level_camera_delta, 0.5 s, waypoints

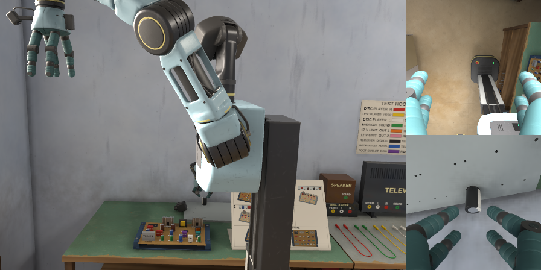R 27 618 1758, 17 80 57, -96 0 28, 34, tips 19 -26 131, 19 25 131, -19 26 131, -19 -25 132. L -338 -6 768, 0 100 0, -4 0 100, 112, tips 19 66 131, 19 -66 131, -19 -66 131, -19 66 131. Base. Camera 702, 1 17 99, 100 -3 0

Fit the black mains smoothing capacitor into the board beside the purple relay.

R508525522500500500499i500500500m500500500r500500500 L500500500 B500500500
